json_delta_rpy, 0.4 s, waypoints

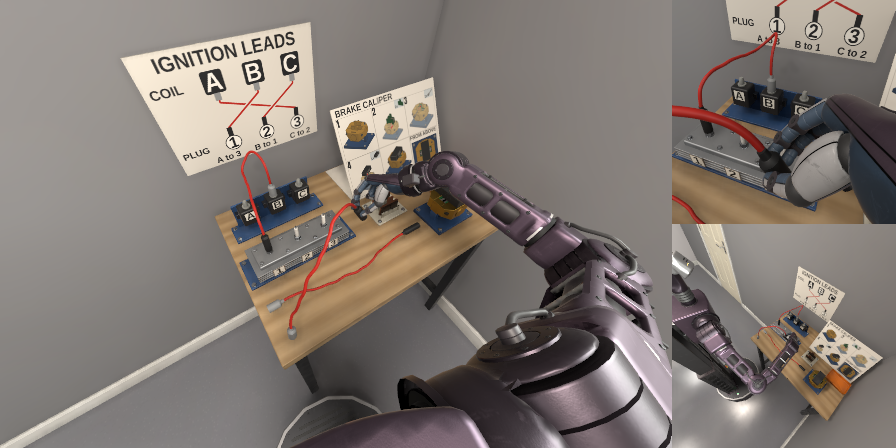R 471 -243 222, -10 61 -79, 99 17 1, 11, tips 12 26 104, 21 50 105, 5 51 104, -9 36 47, -18 35 43. Base. Head -23 51. Camera 120 -34 675, 57 -25 -78, -40 -92 0

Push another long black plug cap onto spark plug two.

{"arm": {"position": {"x": 62.9, "y": 95.5, "z": -8.5}, "rotation": {"roll": 22.2, "pitch": 2.0, "yaw": -14.5}, "grip": 0.00, "thumb": {"thumb_x": 3.0, "thumb_y": 17.5, "thumb_z": -6.1}, "index": {"index_x": -2.6, "index_y": -12.0, "index_z": -4.8}, "middle": {"middle_x": -0.3, "middle_y": -6.1, "middle_z": -2.3}, "ring": {"ring_x": 0.3, "ring_y": -0.1, "ring_z": 0.0}, "little": {"little_x": 0.4, "little_y": 0.0, "little_z": 0.0}}, "base": {"forward": 0.1, "left": 0.1, "turn_left": 0.0}, "head": {"pan": 0.1, "tilt": -0.1}}
